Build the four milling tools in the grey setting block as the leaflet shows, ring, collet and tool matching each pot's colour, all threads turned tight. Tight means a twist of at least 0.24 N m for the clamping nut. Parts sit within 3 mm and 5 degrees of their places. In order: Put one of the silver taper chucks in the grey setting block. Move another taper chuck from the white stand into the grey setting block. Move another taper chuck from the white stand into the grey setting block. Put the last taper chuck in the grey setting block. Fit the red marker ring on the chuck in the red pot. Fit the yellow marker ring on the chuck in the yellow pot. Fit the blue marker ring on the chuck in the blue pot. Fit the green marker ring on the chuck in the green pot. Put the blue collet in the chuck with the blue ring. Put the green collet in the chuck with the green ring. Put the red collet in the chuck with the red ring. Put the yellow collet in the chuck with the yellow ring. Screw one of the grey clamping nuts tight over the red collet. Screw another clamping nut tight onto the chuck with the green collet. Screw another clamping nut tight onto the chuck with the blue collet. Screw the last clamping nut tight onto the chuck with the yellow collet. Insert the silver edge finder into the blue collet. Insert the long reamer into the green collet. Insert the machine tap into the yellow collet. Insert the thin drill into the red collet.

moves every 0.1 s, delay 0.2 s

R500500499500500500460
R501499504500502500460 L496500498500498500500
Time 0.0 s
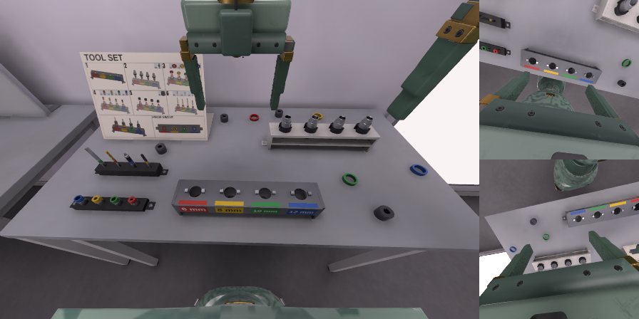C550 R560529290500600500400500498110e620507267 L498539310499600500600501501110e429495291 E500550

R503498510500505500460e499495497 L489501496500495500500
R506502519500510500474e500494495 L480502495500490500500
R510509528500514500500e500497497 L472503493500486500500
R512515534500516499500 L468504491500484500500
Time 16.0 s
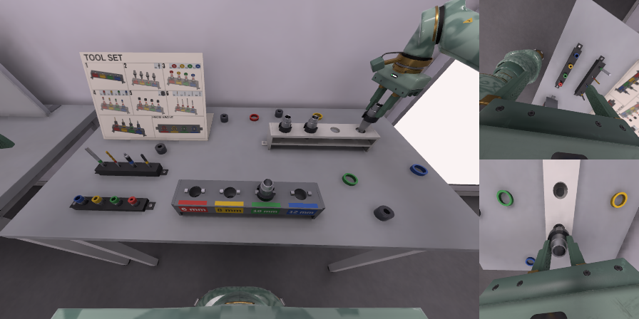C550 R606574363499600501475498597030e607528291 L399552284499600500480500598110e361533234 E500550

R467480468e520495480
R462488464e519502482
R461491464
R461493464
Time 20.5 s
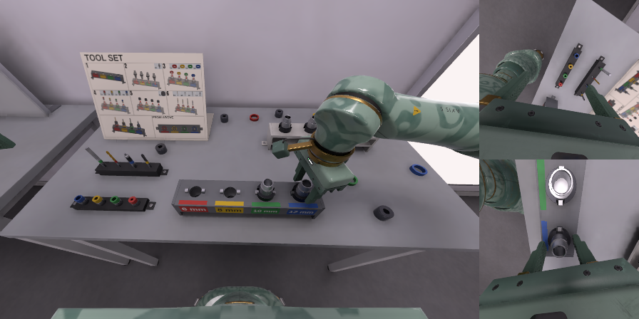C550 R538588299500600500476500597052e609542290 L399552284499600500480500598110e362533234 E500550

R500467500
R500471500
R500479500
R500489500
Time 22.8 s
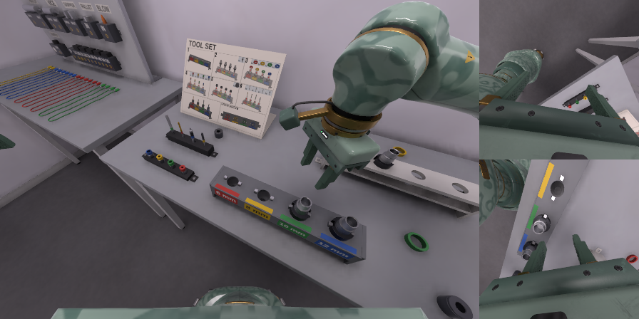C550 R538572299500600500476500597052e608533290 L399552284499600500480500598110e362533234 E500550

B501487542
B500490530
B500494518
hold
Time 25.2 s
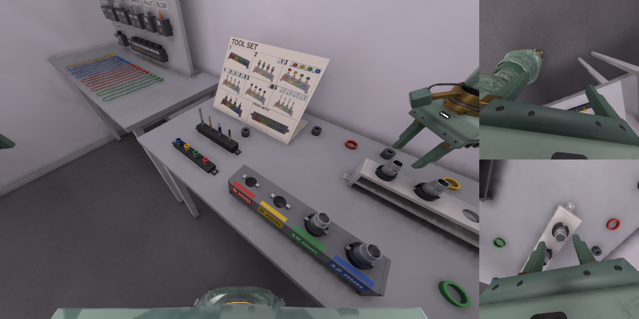C550 R599573314499600501490499599052e635535253 L399552284499600500480500598110e362533234 E500550

hold
hold
hold
R499499500
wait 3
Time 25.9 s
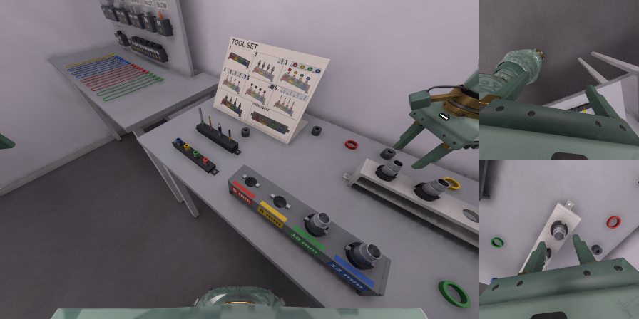C550 R600574315500600501491499600052e635535253 L399552284499600500480500598110e362533234 E500550

R499508500
R499516500
R500521499
R500523499
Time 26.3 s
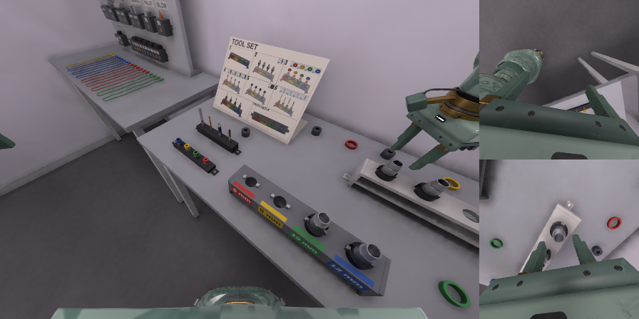C550 R600575315500600501491499600052e635535253 L399552284499600500480500598110e362533234 E500550

R500521500
R500516500
R500509500
R500504499
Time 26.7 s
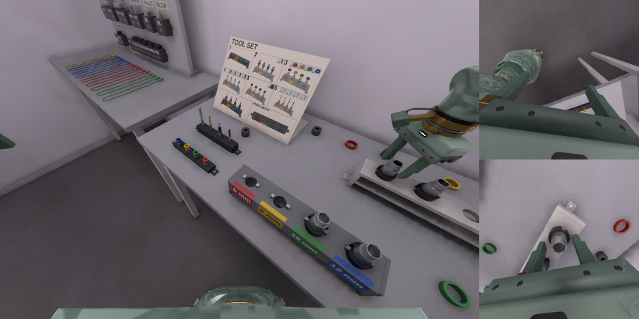C550 R600585315500600501491499600052e635538252 L399552284499600500480500598110e362533234 E500550

R500501499
hold
R500500500500500500460
R500500500500500500460
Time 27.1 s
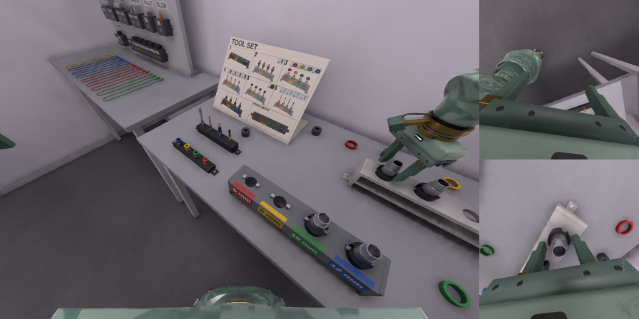C550 R600587315500600501491499600052e635538252 L399552284499600500480500598110e362533234 E500550

R500499500500500500460
R500499500500500500490
R500499499500500500490
R500499499500500500490
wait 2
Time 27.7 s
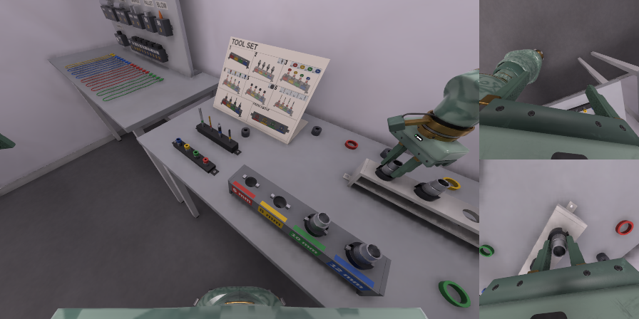C550 R600587315499600501491499600030e635538252 L399552284499600500480500598110e362533234 E500550

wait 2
R500490500
R500480500
R499466500
R498456500
R490453500
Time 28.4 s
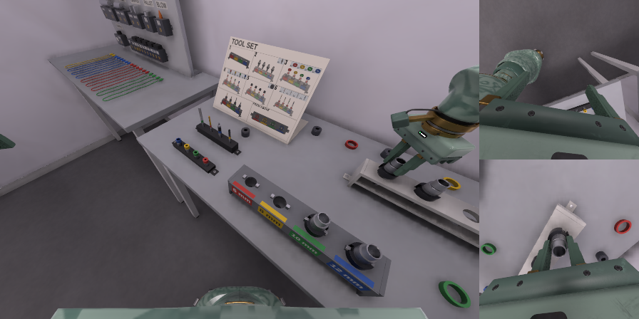C550 R600584315499600501491499600030e635537252 L399552284499600500480500598110e361533234 E500550

R479459499
R466470498
R455481497
R449487496
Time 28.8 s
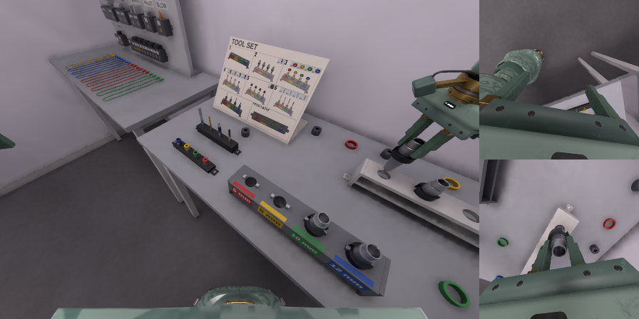C550 R597568315499600501491499600030e633532256 L399552284499600500480500598110e361533234 E500550

R448491496
R448493496
R447495496
R448496496
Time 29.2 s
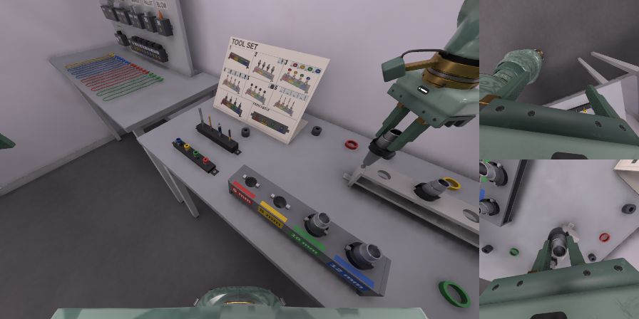C550 R578561313500600501491499600030e627529268 L399552284499600500480500598110e362533234 E500550

R448497495500500501500
R448498495
R448499496
R447500496
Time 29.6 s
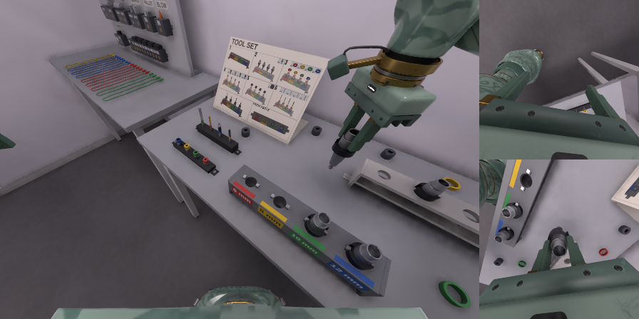C550 R554559311500600500491500600030e616528283 L399552284499600500480500598110e362533234 E500550

R447501496
R448502495
R449503495
R452505496
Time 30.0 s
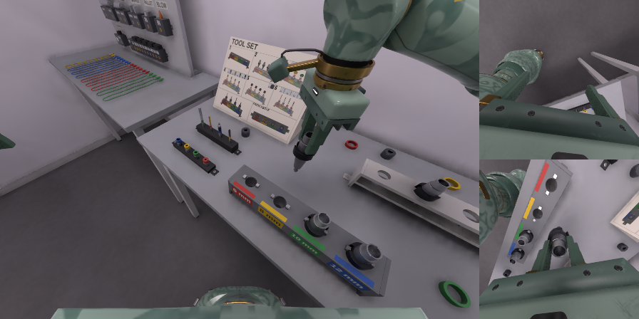C550 R532560309500600500491500600030e599527296 L399552284499600500480500598110e362533234 E500550

R457507496
R469508497
R481508498
R492504499
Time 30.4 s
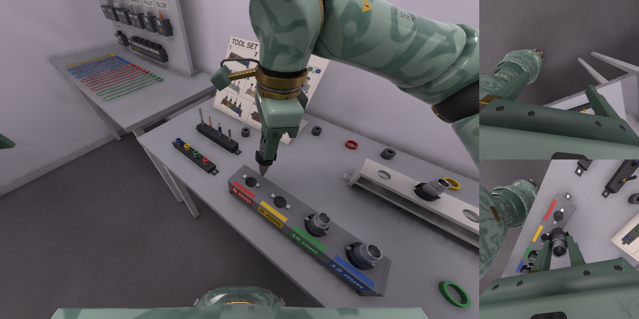C550 R514562308500600500491500600030e581528304 L399552284499600500480500598110e362533234 E500550

hold
hold
R500507500
R500517500
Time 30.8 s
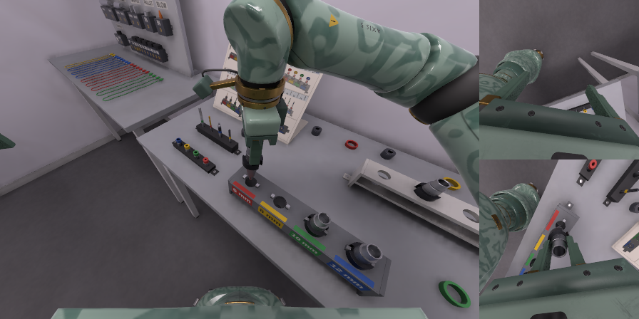C550 R507565307500600500491500600030e576530305 L399552284499600500480500598110e362533234 E500550

R500526500e501523502
R500529499e502526501
R500529499e503522500
R500525499
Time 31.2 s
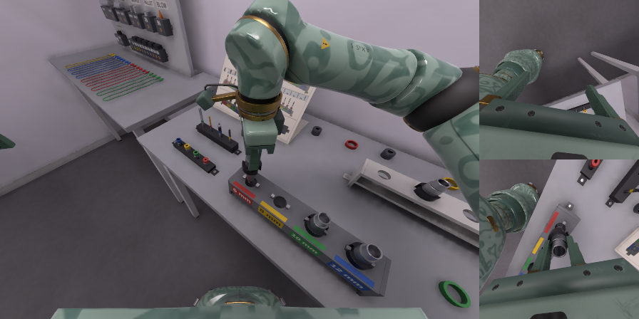C550 R506572307500600501491499600030e577535305 L399552284499600500480500598110e362533234 E500550

R500518499
R500511499
R500505498
R500502499
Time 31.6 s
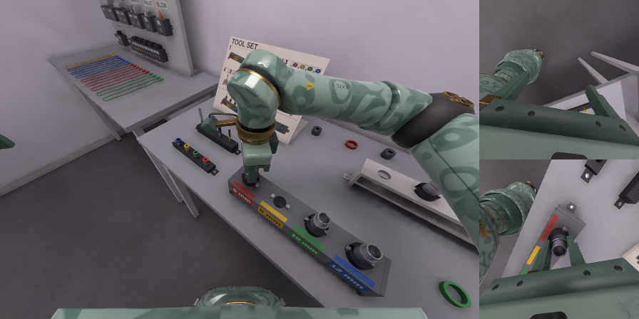C550 R506584307500600501491499600030e577543305 L399552284499600500480500598110e362533234 E500550

R501500500
R501500501
R501503501
R501505500
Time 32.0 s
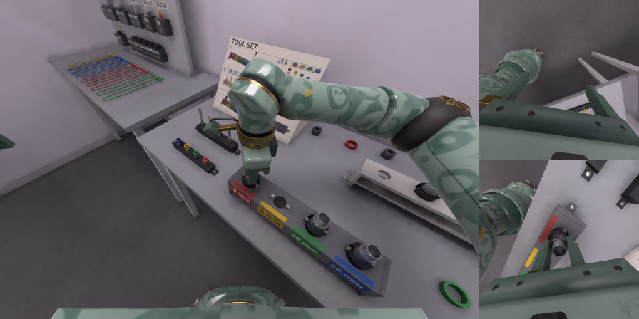C550 R507586308500600501491499600030e578544305 L399552284499600500480500598110e362533234 E500550

hold
hold
hold
R500501499500499500522
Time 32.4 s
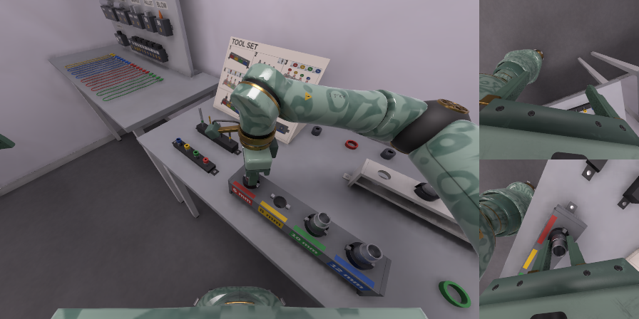C550 R507587308499600500491500600030e578545305 L399552284499600500480500598110e362533234 E500550

hold
R500501500500500500500
hold
hold
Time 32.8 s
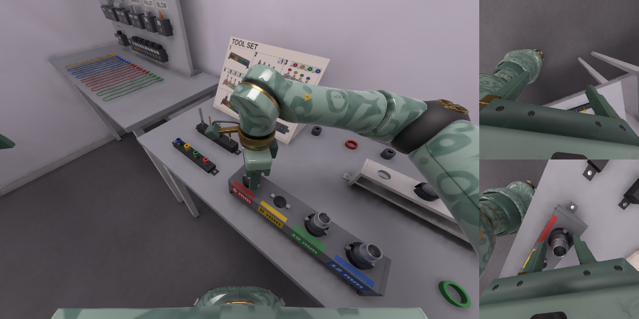C550 R507588308499600500490500600052e578545305 L399552284499600500480500598110e362533234 E500550

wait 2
R501490499
R502480499
R509471499
R519467499
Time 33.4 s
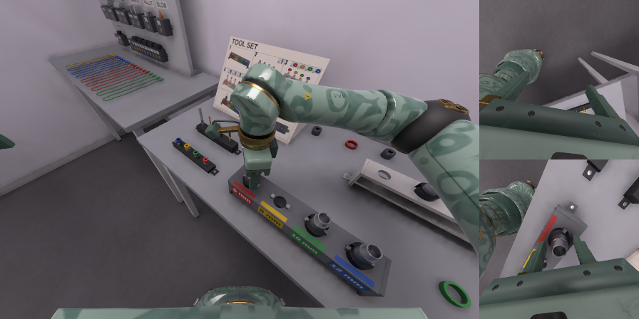C550 R507586308499600500491500600052e578544305 L399552284499600500480500598110e362533234 E500550

R534472497
R547481496
R553489496e548497478
R554492496
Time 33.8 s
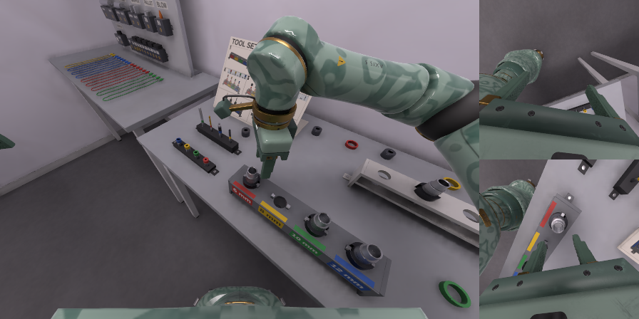C550 R513575308499600501490499600052e586536303 L399552284499600500480500598110e362533234 E500550

R554494495
R556495495
R556497495
R556498495
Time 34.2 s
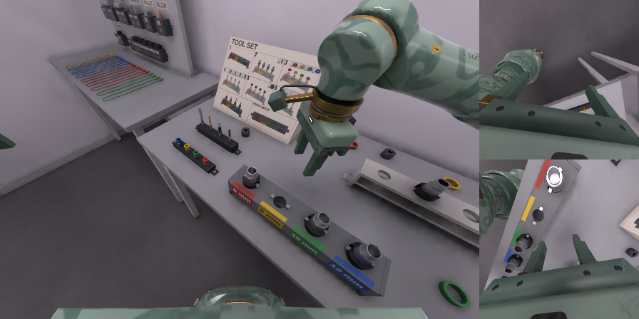C550 R538570306499600501490499600052e607535292 L399552284499600500480500598110e362533234 E500550

R555498495
R555499495
R555500495
R556500495
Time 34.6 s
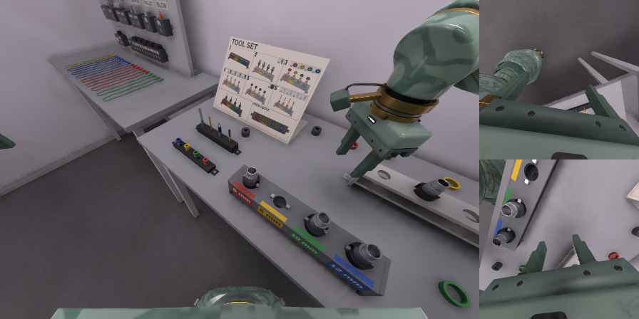C550 R561569304499600501490499600052e624533274 L399552284499600500480500598110e362533234 E500550

R557501495
R556502495
R556503495
R556505495500500498500
